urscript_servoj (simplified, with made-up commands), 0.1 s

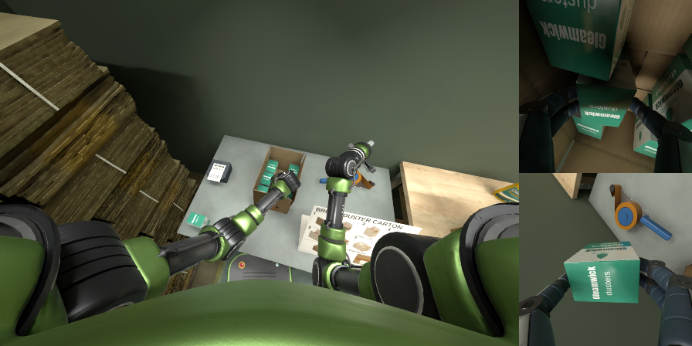R joints 8 -5 125 -55 -55 -125, 541 -417 364, 51 -46 -72, -36 65 -67, 77, tips 0 -48 146, 12 46 147, -12 46 147. L joints -44 19 66 -33 -80 -48, 532 -142 93, 32 -35 -88, 31 92 -25, 60, tips 0 39 145, 12 -38 147, -12 -39 147. Torso joints 754. Base. Head 0 60. Camera 101 -1 963, 50 0 -87, 0 -100 0
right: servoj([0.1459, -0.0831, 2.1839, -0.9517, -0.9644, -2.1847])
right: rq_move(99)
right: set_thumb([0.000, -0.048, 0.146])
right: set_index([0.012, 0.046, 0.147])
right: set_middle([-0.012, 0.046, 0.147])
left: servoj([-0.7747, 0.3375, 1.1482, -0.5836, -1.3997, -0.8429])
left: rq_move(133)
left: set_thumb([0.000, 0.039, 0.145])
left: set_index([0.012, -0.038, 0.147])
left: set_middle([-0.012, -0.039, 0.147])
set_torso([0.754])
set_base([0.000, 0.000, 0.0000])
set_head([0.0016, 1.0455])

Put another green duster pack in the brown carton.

right: servoj([0.1460, -0.0840, 2.1849, -0.9521, -0.9641, -2.1844])
right: rq_move(130)
right: set_thumb([0.000, -0.039, 0.146])
right: set_index([0.012, 0.038, 0.147])
right: set_middle([-0.012, 0.038, 0.147])
left: servoj([-0.7717, 0.3253, 1.2017, -0.5799, -1.4326, -0.8679])
left: rq_move(126)
left: set_index([0.012, -0.044, 0.147])
